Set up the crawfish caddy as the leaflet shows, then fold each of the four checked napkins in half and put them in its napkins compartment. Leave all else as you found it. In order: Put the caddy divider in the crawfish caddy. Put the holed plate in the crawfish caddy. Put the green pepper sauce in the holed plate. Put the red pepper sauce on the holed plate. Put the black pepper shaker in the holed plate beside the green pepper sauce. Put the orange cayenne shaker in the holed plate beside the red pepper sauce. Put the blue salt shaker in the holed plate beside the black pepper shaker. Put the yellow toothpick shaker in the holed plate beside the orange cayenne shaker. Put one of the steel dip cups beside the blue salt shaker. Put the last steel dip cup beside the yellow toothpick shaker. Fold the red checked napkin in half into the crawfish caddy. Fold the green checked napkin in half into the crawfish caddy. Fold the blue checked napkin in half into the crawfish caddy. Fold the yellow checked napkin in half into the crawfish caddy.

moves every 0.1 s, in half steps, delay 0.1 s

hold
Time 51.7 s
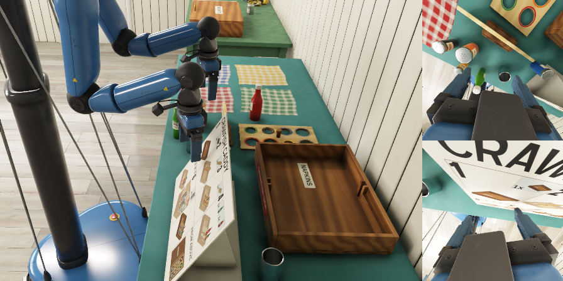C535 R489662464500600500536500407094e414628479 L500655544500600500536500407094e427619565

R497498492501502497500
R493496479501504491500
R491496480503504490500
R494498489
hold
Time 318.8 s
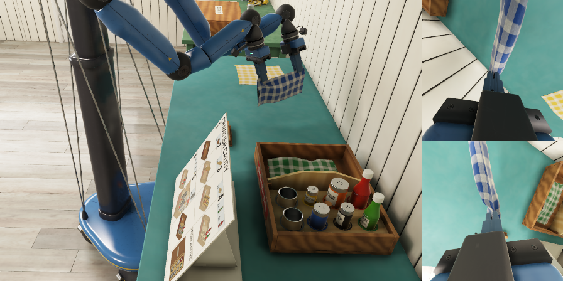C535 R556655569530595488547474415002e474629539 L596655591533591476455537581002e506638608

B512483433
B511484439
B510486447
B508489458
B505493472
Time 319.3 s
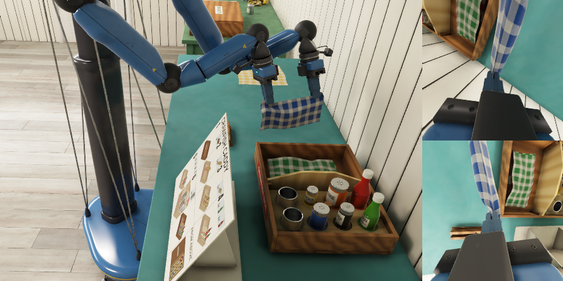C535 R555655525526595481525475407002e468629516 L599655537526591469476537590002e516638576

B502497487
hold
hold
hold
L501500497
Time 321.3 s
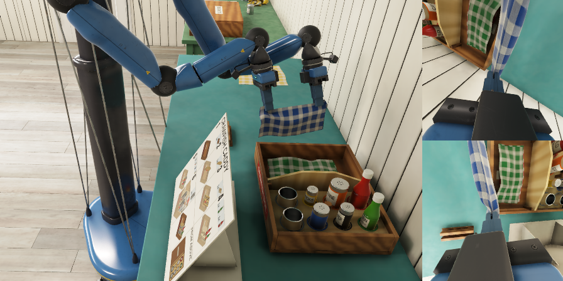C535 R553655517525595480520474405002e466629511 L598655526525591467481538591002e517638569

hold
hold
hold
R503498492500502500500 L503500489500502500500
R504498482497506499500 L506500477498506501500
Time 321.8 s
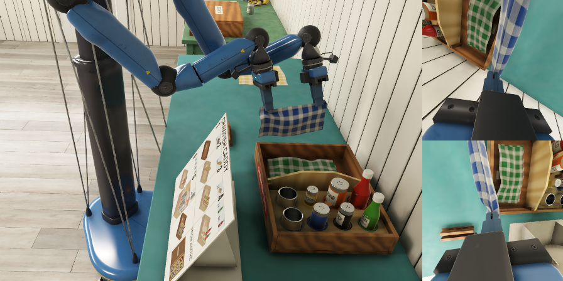C535 R553655517525595480520474405002e466629511 L598655526525591467481538591002e517638568

R509498473497508499500 L510500463498508501500
R512498467498508501500 L514500454500508500500
R512500462496510502500 L514498450500508500500
R512498462496510502500 L514498450497508499500
R512498462498508501500 L515498451497508499500
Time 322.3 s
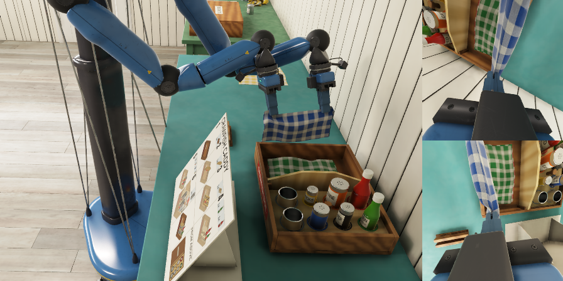C535 R556655508523594475512472405002e469628509 L601655514521591465488538592002e521634564

R511498465498508501500 L513498451497508499500
R510500463496508502500 L513500451497508499500
R512500462496508502500 L513500451497508499500
R511504460498508501500 L510502450497508499500
R508506460498508501500 L508506451497506499500
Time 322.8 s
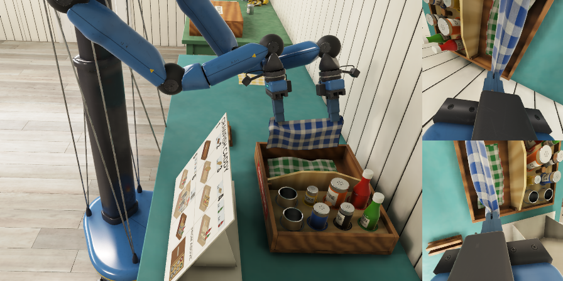C535 R560655497520594471505470405002e472624506 L605655500518590461495540591002e526628557

R506506459497506504500 L507508449497504499500
R505508457497506504500 L506508452496504500500
R505512457497504504500 L506510452496504500500
R504514455497504504500 L504512451
R501514454497504504500 L502514452496502497500
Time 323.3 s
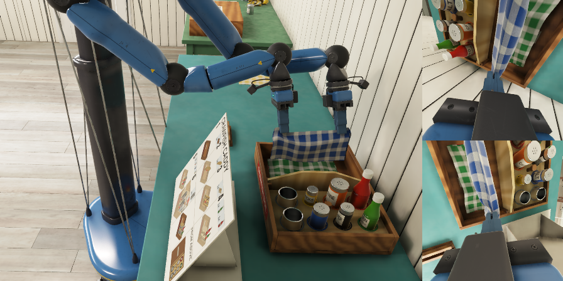C535 R562658485515594469501468405002e475622501 L607658486516589458499543590002e530622551

R500516453496502505500 L499516451495502498500
R498518454496502505500 L498518454495500498500
R497520456497504504500 L500518453495500498500
R499520455497502504500 L498520454495500498500
R498522458497502504500 L498522458495500498500
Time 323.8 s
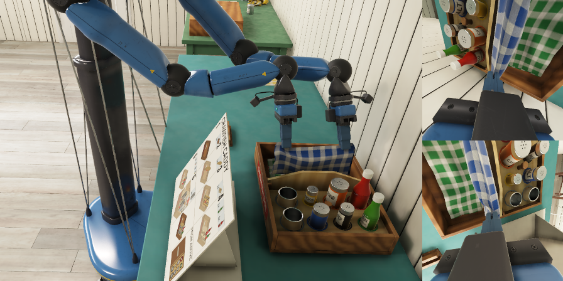C535 R562663472510593465499465406002e477621496 L607663472516587454500547589002e531617545

R499532476496502502500 L500532473
R499542494496500500500 L502542495
R499540516498498496500 L500540518502500499500
R500534534500498491500 L500534534504500500500
R500528543502496490500 L499528541507500501500
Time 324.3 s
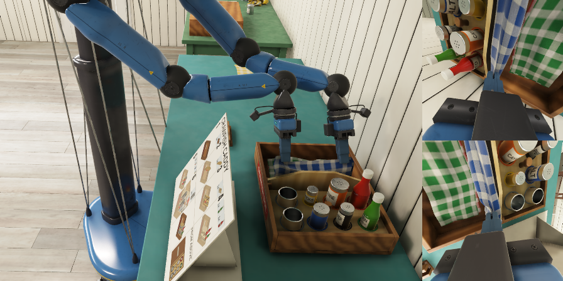C535 R562673470511592463499463407002e476621494 L607673470516587454501547588002e532615542

R498526544502496490500 L498526544507502501500
R498526544503498492500 L501526545507502501500
R501526545505498493500 L501526545505500502500
R501524545507498496500 L502524546505500502500
R500524547508498498500 L499524546504500500500
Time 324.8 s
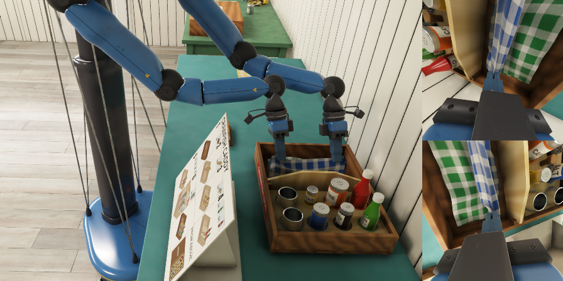C535 R562681482519592467499466406002e471627499 L607681482515590459501542591002e530620548

R499526546508498498500 L499526546504500500500
R498528544507500496500 L500528543504500498500
R499530541505500497500 L501530540504498498500
R499532537505500497500 L499532537504498498500
R500526530 L500526530
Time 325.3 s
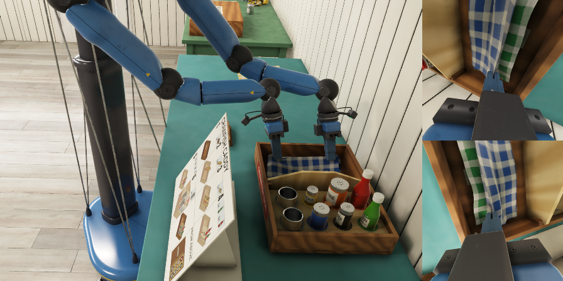C535 R562689495521594472499472404002e470627503 L607689494516591462500538592002e528626554

R499520519504498498500 L499520521502500499500
R500510509 L501510511
hold
L500498500
hold
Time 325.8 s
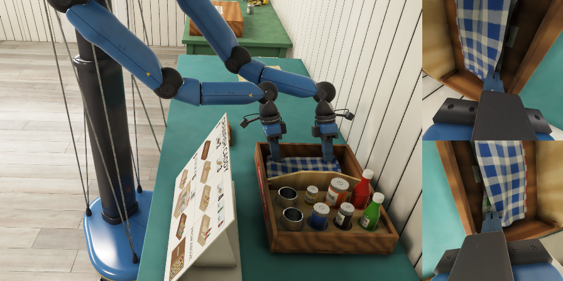C535 R562693498523594475499474403002e470627504 L607693498516592463501537593002e527627556

hold
hold
R500500500500502500516 L500500500499500498516
hold
R498498501 L500500500500500500500
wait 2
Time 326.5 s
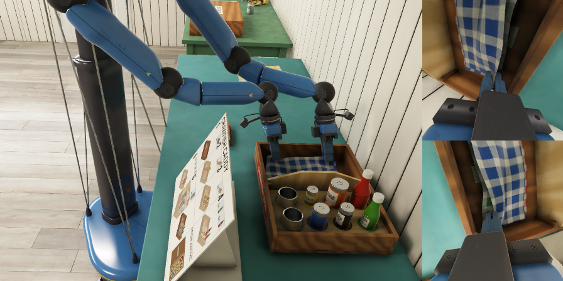C535 R562693498523594474499474403003e470627504 L607693498517591463501538593016e527628556

hold
hold
hold
R500488504501498502500 L499486503
R500474509 L501472506
R499460516503498501500 L501458515
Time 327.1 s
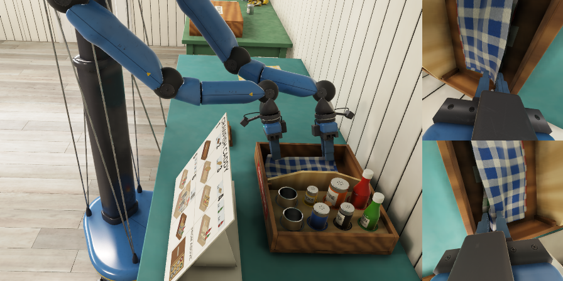C535 R562691499522594475500475403018e470627504 L607691499517591463501538593018e526628556

R495452521505498502500 L499450521500498500500
R491450523505498502500 L494452528503496501500
R488454524504494503500 L489456535504494500500
R482464525504490503500 L482464539505490502500
R476472524504488503500 L476470544506488503500
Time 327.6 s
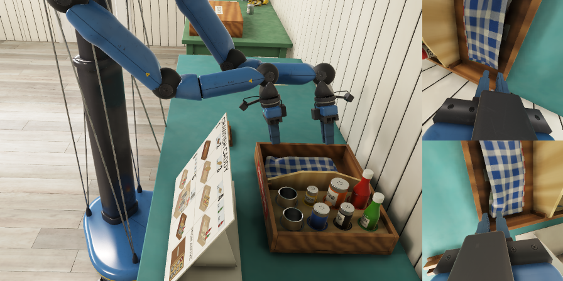C535 R560678505522595480504478402018e468628506 L606678506518592466497536593018e523632560

R474476523505488504500 L472474546506488503500
R474474525505488504500 L472476546506486503500
R474476525505486504500 L472478546508486503500
R474476525505486504500 L470478547508488503500
R475476522503488505500 L470476547506486503500
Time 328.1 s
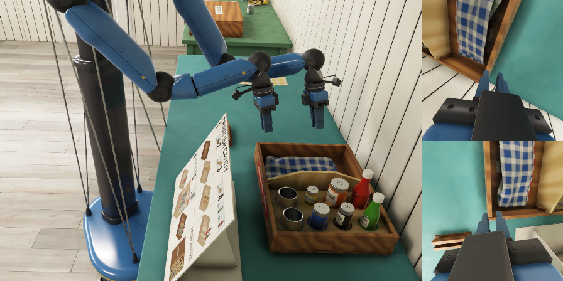C535 R553671512521597487517483403018e464632507 L598671519520594474484529594018e517638565

R475478522503488505500 L471476544506486503500
R481482519502488504500 L477482534506490503500
R487486514502492504500 L483488524505494504500
R495492507 L491494514504496503500
hold
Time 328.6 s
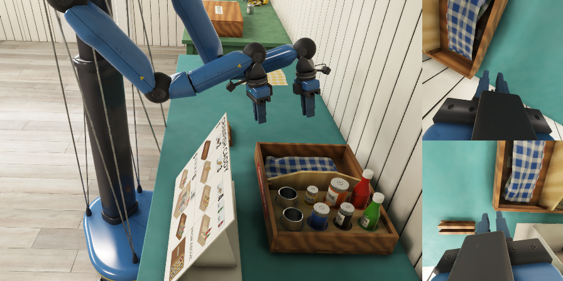C535 R547666517518598491527486405018e462633508 L592666529520596480475524594018e512641568

R500500500 L502500499500500500500
hold
hold
hold
B499502502
B496507509
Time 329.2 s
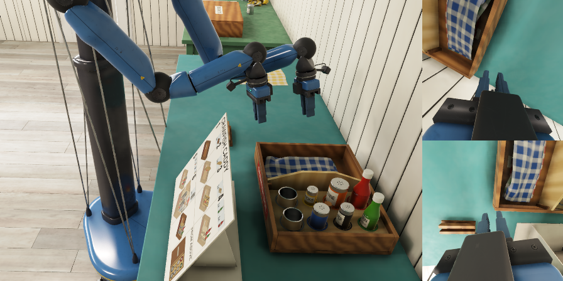C535 R548666517518598491527486405018e462633508 L592666529520596481474524594018e512641568

B491514519
B486520528
B482526536
B478531543
B476534547
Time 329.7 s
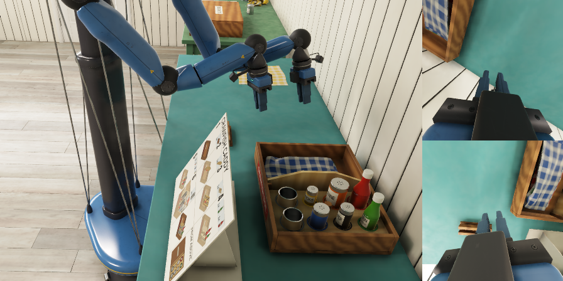C535 R551666542519598493536486408018e466633522 L594666559522596483465524591018e511641586

B475535549
B475535549
B476534548
B479532544
B482527538
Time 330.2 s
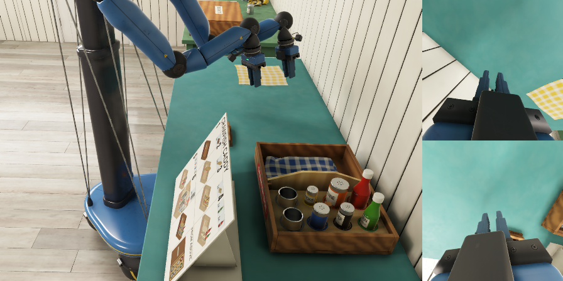C535 R550666590520598496553486416018e471633554 L589666615524596487448524582018e502641625

B485522531
B489516522
B494509512
B498504505
B500507506
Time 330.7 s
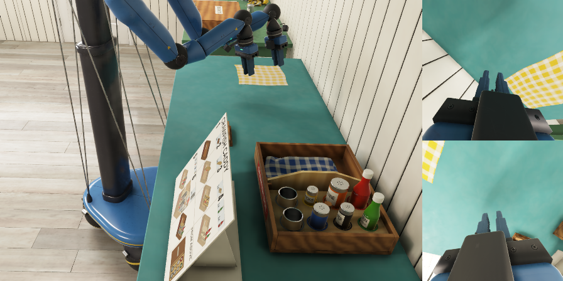C535 R546666613520598498560485421018e470633572 L583666641526596489441524577018e495641646

B501515511
L501502506 B500524517
B499531523
B499538528
B499544532
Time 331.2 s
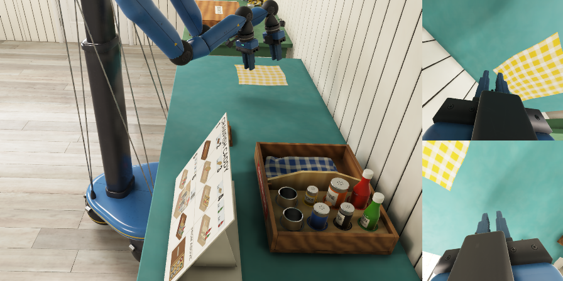C535 R548666632520598500565486425018e474633585 L583666662526596491436524573018e494641660

B499548535
B498549537
B498551538
B498552538
B499551538
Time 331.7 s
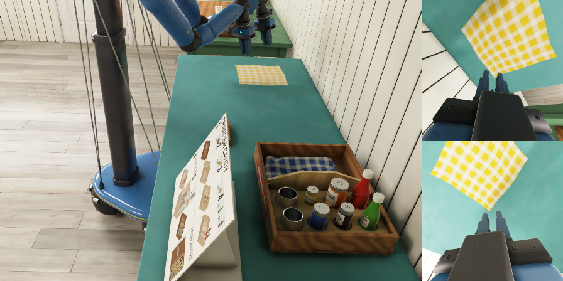C535 R548666677520598502575486435018e481633619 L578666712527596495427524564018e490641696

B499548536
B499544533
B499539529
B499532524
B499525519
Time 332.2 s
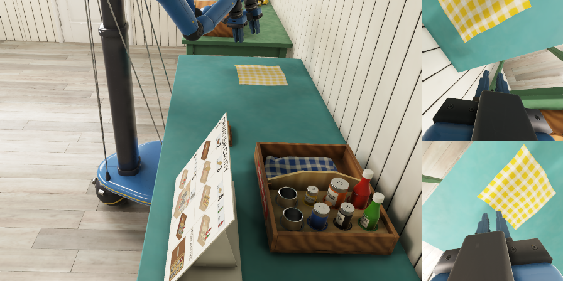C535 R541666718520598504583486445018e483633653 L567666756528596498419524554018e482641731

B500517514
B500509507
hold
hold
hold
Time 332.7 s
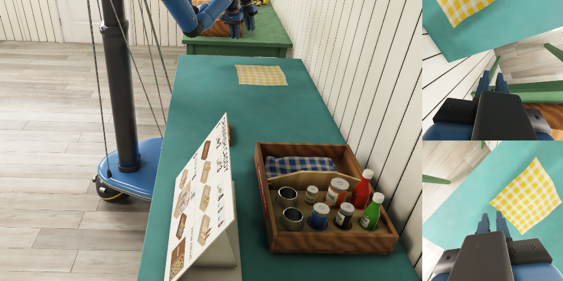C535 R539666728520598505584486448018e482633664 L563666767528596499417524551018e478641741

hold
hold
hold
hold
hold
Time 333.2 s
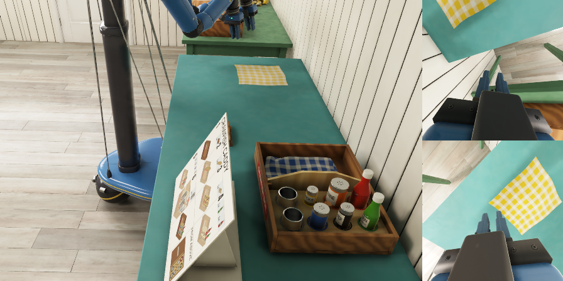C535 R539666728520598505584486448018e482633663 L563666767528596499417524551018e478641741

hold
R508504488500498500536 L501504490499496502536
R516510473501494502500 L503510480499494504500
R524516457501488504500 L507516467500490506500
R531520446498484506500 L510518457500484508500
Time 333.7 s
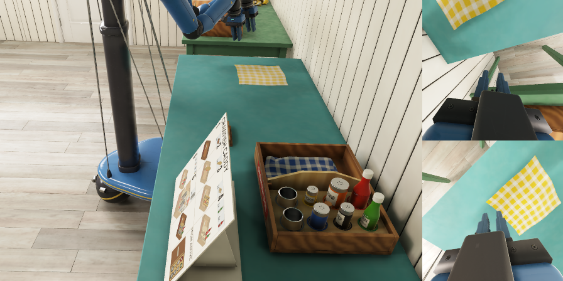C535 R541668724518598507586487451018e483634661 L563668764525597500415522548028e478641740

R535522441498484506500 L511520453500484508500
R537520442496484505500 L511520453500484508500
R534522443496482505500 L508520455500482508500
R534522443496482505500 L508522455498482508500
R536522444496482505500 L509522453498484508500
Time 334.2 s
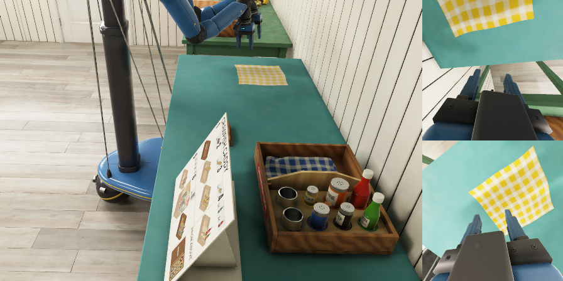C535 R551674707512599507594491466054e486637653 L566674751517598503407515533054e481640735

R536522444496482505500 L509520451498484508500
R536522444496484505500 L510520449498482508500
R538520444496484505500 L508522448498482508500
R538520444497482503500 L508522448498484508500
R538522444495482503500 L508522448496484507500
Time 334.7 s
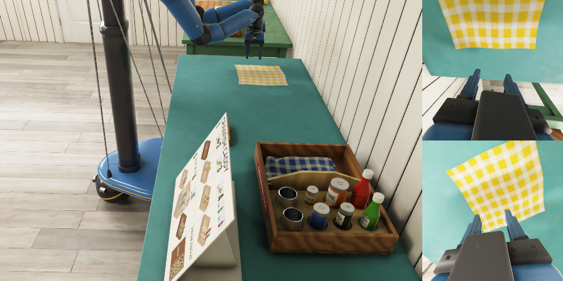C535 R561680692505600505598496483054e491636647 L569680737509600504402508517054e485638730

R538522444495482505500 L508522448495482509500
R538524446495482505500 L508524448495482509500
R534534451495484503500 L509532451496484505500
R528544458496486501500 L507544458496486505500
R518556472498492501500 L503556474497490503500
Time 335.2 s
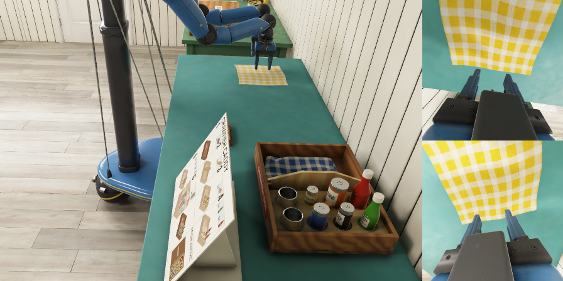C535 R571689677501600501600499500054e498634642 L571688723501600501400501500054e490635725

R510562486499496502500 L501562488
R503552497 L499554496
R500536500 L500538500
R498520499 L500520500
hold
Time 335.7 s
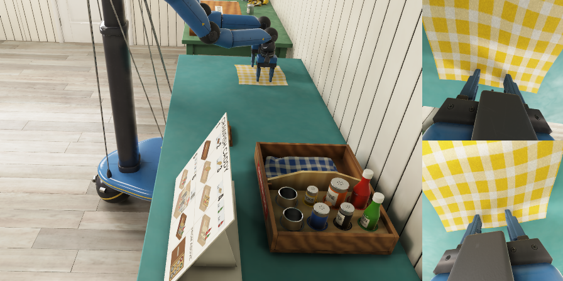C535 R573702674499600500600501503054e501632642 L571702720499600500400499497054e492633723

hold
L498498499
hold
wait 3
R499498502
hold
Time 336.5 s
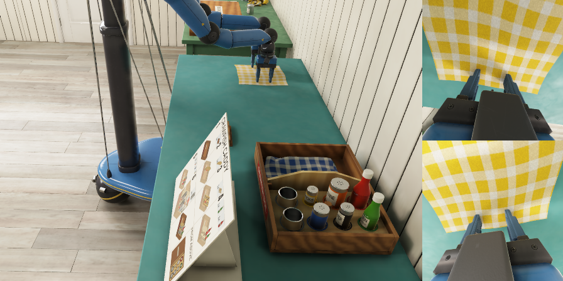C535 R573703674500600501600500503054e501632642 L571702720500600500400500497054e492633723

hold
hold
R498504501 L500502500
R498510501 L500508500
R498512499 L500512500
R498510499 L500508500
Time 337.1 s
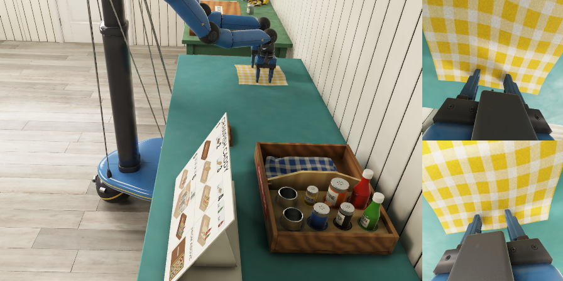C535 R573703674500600501600500503054e501632642 L571703720500600500400500497054e492633723

R498510499500500500500
hold
R498508499 L500508500
hold
hold
L500506500
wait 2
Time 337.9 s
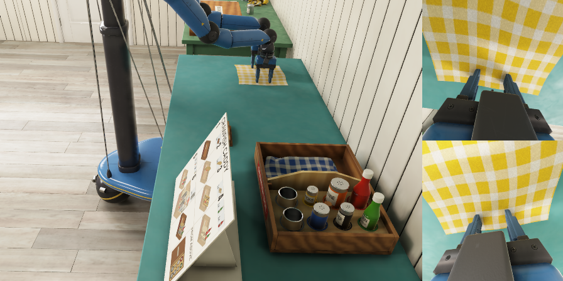C535 R573703674500600500600500503054e501632642 L571703720500600500400500497054e493633723

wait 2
R498508499500500500497 L500506500499498502497
hold
L500508500500500500500
R500510500500500500497 L500508500500500500496
R500508500
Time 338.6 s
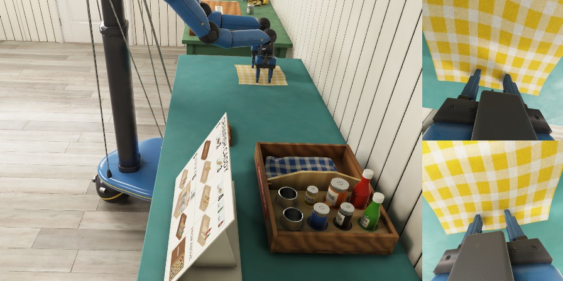C535 R573703674500600500600500503050e501632642 L571703720500600500400500497051e493633723

R500508500500500500497 L500508500499500502497
hold
R501508498502500501497 L500508500500500500497
hold
R500508500500500500497 L498508501499500502497
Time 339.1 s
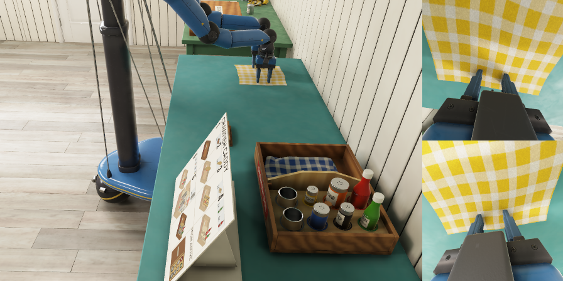C535 R573703674500600500600500503045e501632642 L572703720500600501400500497045e493633723

hold
R500510500500500500497 L500508500500500500497
hold
R501508498500500500497 L498508499499500502497
L500510500
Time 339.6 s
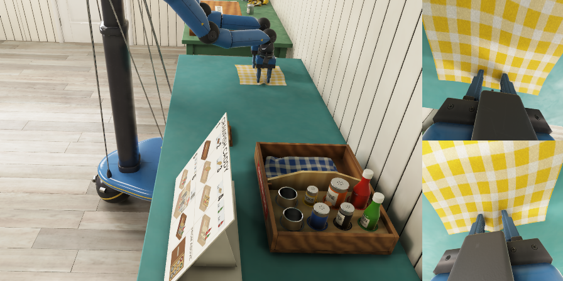C535 R572703674500600500600500503038e501632642 L571703720500600501400500497038e493633723

R502508499500500500497 L500508500500500500497
hold
R500510500500500500497 L499508502499500502497
hold
R501508498502500501497 L500510500500500500497
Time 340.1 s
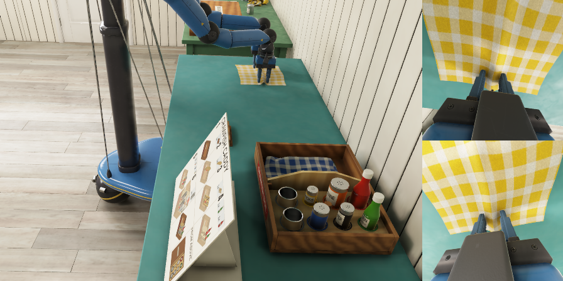C535 R573703674500600500600500503033e501632642 L572703720500600500400500497032e493633723

hold
R502508499500500500497 L498510499499500502497
hold
R502510501500500500497 L499508502500500500497
hold
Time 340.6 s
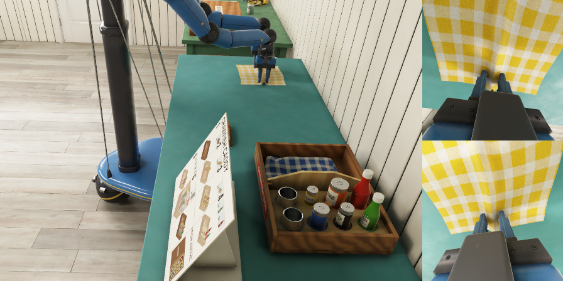C535 R573703674500600500600500503026e501632642 L572703720500600500400500497025e493633723

R500508500500500500497 L500510500499500502497
hold
R501508498500500500497 L500510500500500500497
hold
R500510500500500500497 L498508501499500502497
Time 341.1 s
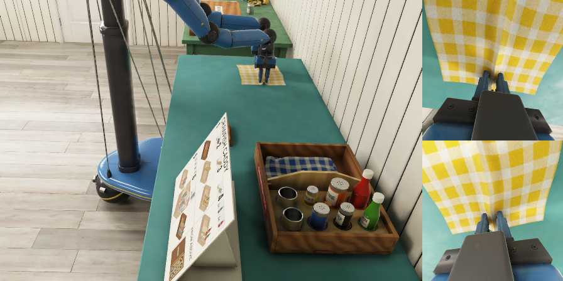C535 R573703674500600500600500503021e501632642 L572703720500600501400500497020e493633723

hold
R501510498500500500497 L499508502500500500497
L500510500
R501508498500500500497 L500510500499500502497
hold
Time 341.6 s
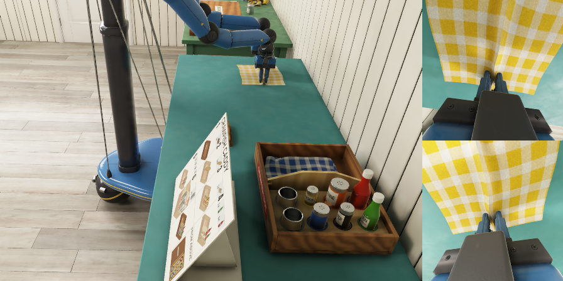C535 R573703674500600500600500503014e501632642 L571703720500600500400500497013e493633723

R502510501500498500497 L499510502500500500497
hold
R501510498500500500497 L498510501499500502497
hold
R501510498499500502497 L499510502500500500497
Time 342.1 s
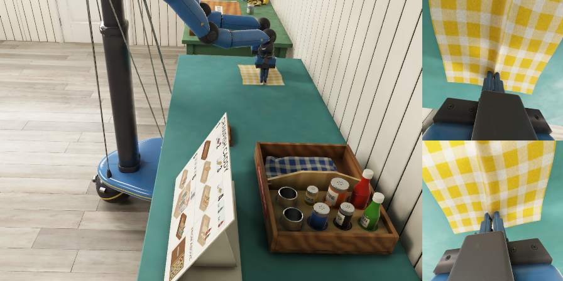C535 R573703674501600500600499503008e501632642 L571703720500600500400500497004e493633723

hold
hold
L499510502499500502500
hold
L499510502499500502508
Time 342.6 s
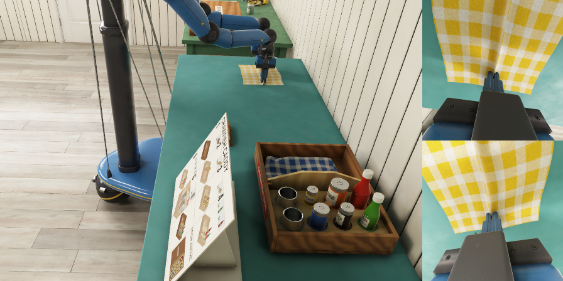C535 R573703674500600500600500503002e501632642 L571703720500600500400500497002e493633723

hold
hold
hold
hold
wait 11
R500494500502500499500 L499496502501502498500
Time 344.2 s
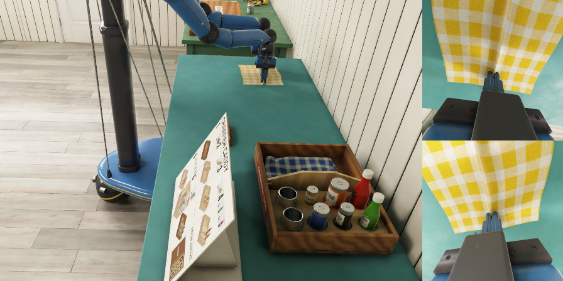C535 R573703674500600500600500503002e501632642 L571703720500600500400500497002e493633723

R500478500 L499480502501502496500
R501456498504500495500 L502456501502500492500
R499440498504500493500 L498440499505500491500
R496436499504500493500 L496434501505500491500
R495436503504502493500 L497436503505500491500
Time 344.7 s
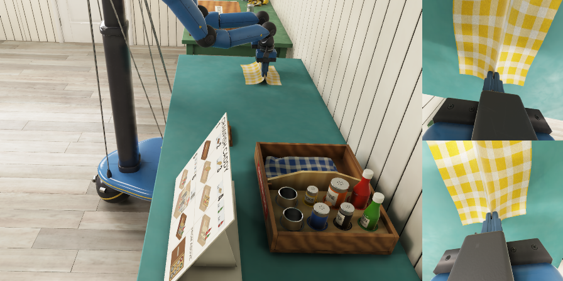C535 R573693674504600503600495503002e498635640 L572693720506600502400506498002e489636723

R494438509506504493500 L501440511505502491500
R491442518505506495500 L501444519505506491500
R486448529504508495500 L500450529505510491500
R480456536504512493500 L498456537504512493500
R474464543504516495500 L497464543504514493500
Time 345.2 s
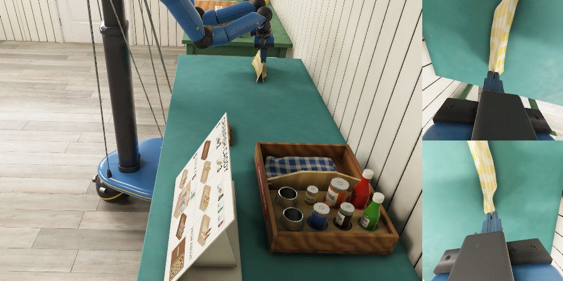C535 R570677679512599508599489497002e494637640 L572677725516599505401515504002e485638724

R470472548504516495500 L498472547502516492500
R469476552504516495500 L499476548502518492500
R469480552503518497500 L499478548504516493500
R472480550503518497500 L498480547504516493500
R472478550504516495500 L498480547502516492500
